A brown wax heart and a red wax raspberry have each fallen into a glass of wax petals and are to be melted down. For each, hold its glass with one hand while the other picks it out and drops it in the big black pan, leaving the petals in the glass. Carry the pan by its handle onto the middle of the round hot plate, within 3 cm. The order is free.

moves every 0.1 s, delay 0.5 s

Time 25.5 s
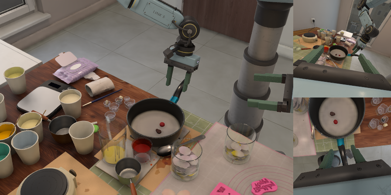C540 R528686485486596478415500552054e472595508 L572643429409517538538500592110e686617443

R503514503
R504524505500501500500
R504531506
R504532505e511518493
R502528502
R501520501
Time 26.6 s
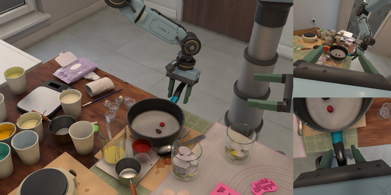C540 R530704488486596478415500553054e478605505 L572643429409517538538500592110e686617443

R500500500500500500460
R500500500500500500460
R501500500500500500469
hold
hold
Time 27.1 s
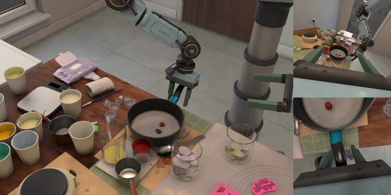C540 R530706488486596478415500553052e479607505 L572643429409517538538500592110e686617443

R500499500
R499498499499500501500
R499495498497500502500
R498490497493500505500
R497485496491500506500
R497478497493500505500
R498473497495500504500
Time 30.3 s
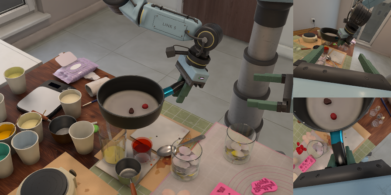C540 R522668446465593488469501595022e480603491 L572643429409517537538500592110e686617443

R462498465
R462498464
R462497464
R463497464
R463498464
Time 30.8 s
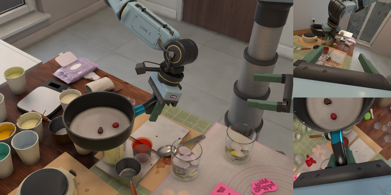C540 R499669424465593488469500595022e477596489 L572644429409517537538500592110e686617443

R463500465
R467509469
R474520475
R485526485
R494527494499500503500
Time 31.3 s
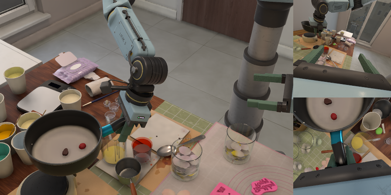C540 R480669407465593488469500595022e479595482 L572644429409517537538500592110e686617443

R500522499500500502500
R503515501500500500500
R503511500500500499500
R502508500500500500500
R502503499500500501500
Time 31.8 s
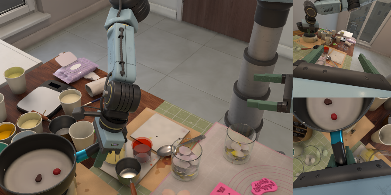C540 R466680394465593488469501595022e490600469 L572644429409517537538500592110e686617443

R501501500
hold
hold
R500501500501500499528
hold
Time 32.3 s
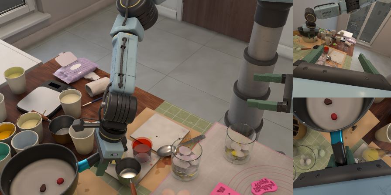C540 R467687394468594489469500595022e495603466 L572643429409517538538500592110e686617443

hold
hold
hold
hold
R501498500
R502494501
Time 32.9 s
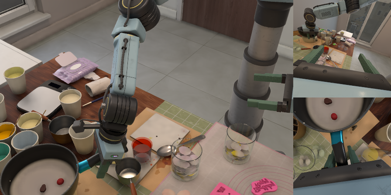C540 R467687394469594490469500595041e495602465 L572643429409517538538500592110e686617443

R504486502
R507478502
R510470502
R512464504e481483511
R512464504
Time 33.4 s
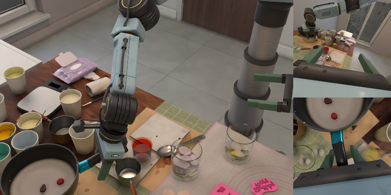C540 R467686394469594490469500595050e495602466 L572644429409517538538500592110e686617443

R511468504
R508476503
R505484501
R503491500
R501496500
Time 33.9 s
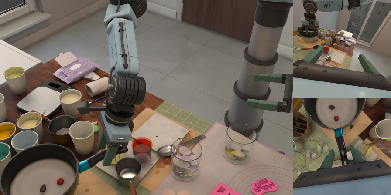C540 R473669396468594490469500595050e485595472 L572643429409517538538500592110e686616443

hold
hold
hold
hold
hold
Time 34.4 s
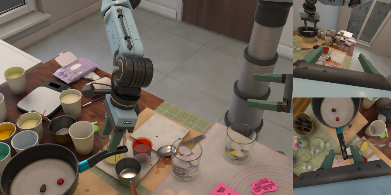C540 R476661396469594490469500595050e482592474 L572643429409517538538500592110e686616443

hold
hold
hold
hold
hold
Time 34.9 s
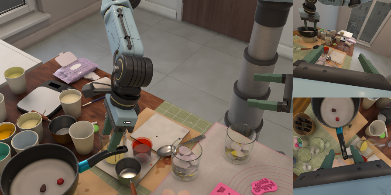C540 R476661396469594490469500595050e483592474 L572643429409517538538500592110e686616443

hold
hold
hold
hold
hold
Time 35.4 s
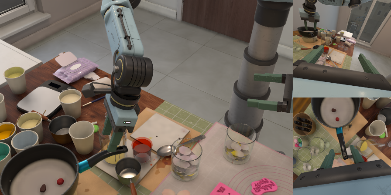C540 R476661396469594490469500595050e483592474 L572643429409517538538500592110e686616443

done
